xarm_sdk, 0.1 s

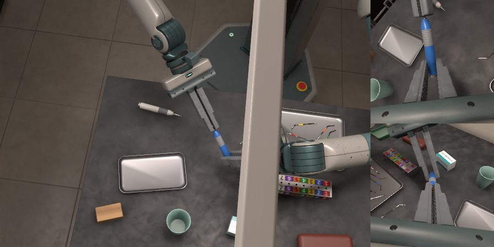R 622 180 171, 20 79 -58, 94 -31 -11, 4. L 642 265 116, 17 -61 -78, -96 6 -26, 17. Camera 1095 429 1326, -34 -24 -91, -66 75 5
right.set_servo_cartesian([622.1, 179.9, 170.5, -169.4, -54.0, 63.2])
right.set_gripper_position(27)
left.set_servo_cartesian([642.2, 264.6, 116.0, -161.7, -35.0, -104.5])
left.set_gripper_position(111)

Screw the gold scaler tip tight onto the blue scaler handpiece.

right.set_servo_cartesian([621.7, 178.8, 170.5, -134.1, -35.1, 15.6])
right.set_gripper_position(0)
left.set_servo_cartesian([642.2, 264.2, 116.1, -161.7, -34.9, -104.6])
left.set_gripper_position(2)
